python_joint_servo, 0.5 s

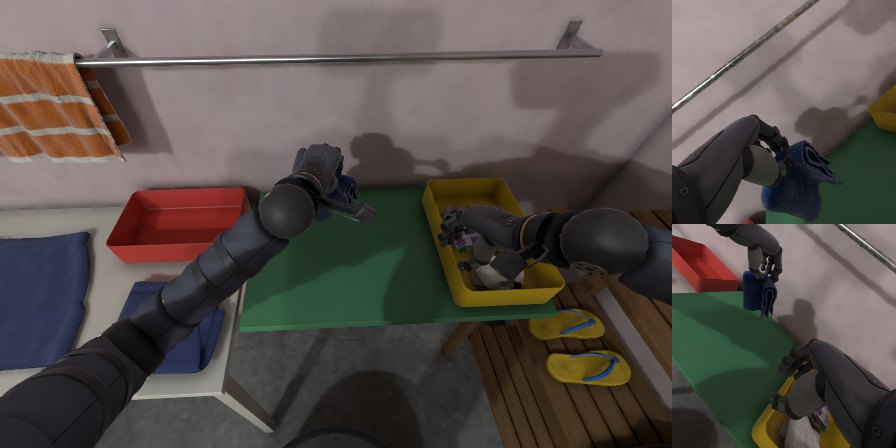R joints 44 76 -54 137 50 -53 45, 436 -210 973, 10 13 -99, 91 38 14, 33, tips 15 23 124, 21 71 125, 4 71 125, -12 72 122, -28 74 110. L joints 36 15 -47 114 -6 -71 43, 589 4 1009, 53 -14 -84, -82 19 -54, 6, tips 14 -39 122, 21 -61 125, 4 -61 125, -13 -56 122, -27 -58 109. Torso joints 710. Base. Head 0 50. Camera 127 0 1417, 64 0 -76, 0 -100 0
right.servo_j([0.768, 1.322, -0.951, 2.390, 0.874, -0.920, 0.784])
right.gripper.move(0.033)
right.move_thumb(0.015, 0.023, 0.124)
right.move_index(0.021, 0.071, 0.125)
right.move_middle(0.004, 0.071, 0.125)
right.move_ring(-0.012, 0.072, 0.122)
right.move_little(-0.028, 0.074, 0.110)
left.servo_j([0.633, 0.269, -0.817, 1.991, -0.100, -1.242, 0.756])
left.gripper.move(0.006)
left.move_thumb(0.014, -0.039, 0.122)
left.move_index(0.021, -0.061, 0.125)
left.move_middle(0.004, -0.061, 0.125)
left.move_ring(-0.013, -0.056, 0.122)
left.move_little(-0.027, -0.058, 0.109)
torso.move(0.710)
base.move(0.000, 0.000, 0.000)
head.move(0.000, 0.871)

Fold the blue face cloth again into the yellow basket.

right.servo_j([0.768, 1.323, -0.951, 2.390, 0.874, -0.919, 0.784])
right.move_ring(-0.012, 0.073, 0.122)
left.servo_j([0.648, 0.135, -0.831, 1.904, -0.342, -1.420, 0.849])
left.gripper.move(0.000)
left.move_thumb(0.016, -0.048, 0.119)
left.move_index(0.020, -0.054, 0.123)
left.move_middle(0.004, -0.057, 0.123)
left.move_little(-0.027, -0.057, 0.109)
